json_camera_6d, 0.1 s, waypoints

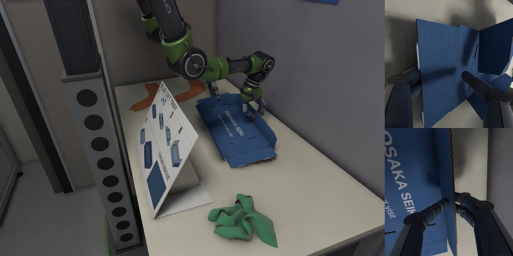R 278 -56 1096, 33 77 55, 92 -39 0, 0, tips 0 -8 145, 12 9 146, -12 9 146. L 134 -159 1345, 32 95 -4, 4 -5 -100, 45, tips 0 31 145, 12 -30 146, -12 -31 146. Base. Camera 625, -4 -85 -53
{"right": {"position": [0.278, -0.056, 1.096], "rotation": [-0.219, -0.510, 0.832, 0.919, -0.393, 0.001], "gripper": 0.000, "thumb": [0.000, -0.008, 0.145], "index": [0.012, 0.009, 0.146], "middle": [-0.012, 0.009, 0.146]}, "left": {"position": [0.134, -0.159, 1.345], "rotation": [0.946, -0.320, 0.054, 0.038, -0.054, -0.998], "gripper": 0.045, "thumb": [0.000, 0.031, 0.145], "index": [0.012, -0.030, 0.146], "middle": [-0.012, -0.031, 0.146]}, "base": [0.000, 0.000, 0.000]}

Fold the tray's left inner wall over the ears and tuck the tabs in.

{"right": {"position": [0.287, -0.033, 1.112], "rotation": [-0.219, -0.510, 0.832, 0.935, -0.353, 0.030], "gripper": 0.000, "thumb": [0.000, 0.001, 0.140], "index": [0.012, 0.002, 0.143], "middle": [-0.012, 0.001, 0.144]}, "left": {"position": [0.134, -0.160, 1.344], "rotation": [0.946, -0.320, 0.053, 0.038, -0.055, -0.998], "gripper": 0.044, "thumb": [0.000, 0.031, 0.145], "index": [0.012, -0.030, 0.146], "middle": [-0.012, -0.030, 0.146]}, "base": [0.000, -0.001, 0.000]}
